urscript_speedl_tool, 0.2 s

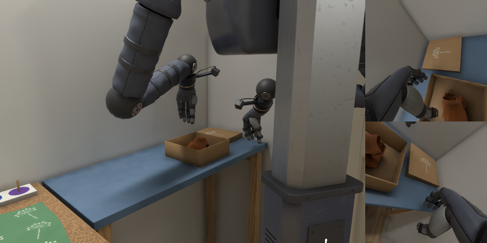R 265 305 1013, 19 98 3, -32 3 95, 46, tips 14 16 124, 21 77 126, 4 77 126, -12 78 121, -28 80 110. L 30 231 1035, 2 99 -17, 1 -17 -99, 76, tips 14 -1 125, 21 -92 126, 4 -92 125, -13 -93 122, -27 -91 108. Base. Camera 357, -1 22 97, 100 3 0

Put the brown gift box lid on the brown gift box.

speedl(in_tool([0.000, 0.000, 0.000, 0.00, 0.00, 0.00]), a=5) # right
rq_move(134) # right
set_thumb([0.000, 0.000, 0.000]) # right
set_index([0.000, 0.000, 0.000]) # right
set_middle([0.000, 0.000, 0.000]) # right
set_ring([0.000, 0.000, 0.000]) # right
set_little([0.000, 0.000, 0.000]) # right
speedl(in_tool([-0.012, -0.051, -0.026, -0.14, 0.09, -0.58]), a=5) # left
rq_move(53) # left
set_thumb([0.000, 0.000, 0.000]) # left
set_index([0.000, 0.000, 0.000]) # left
set_middle([0.000, 0.000, 0.000]) # left
set_ring([0.000, 0.000, 0.000]) # left
set_little([0.000, 0.000, 0.000]) # left
set_base([0.000, 0.000, 0.00])
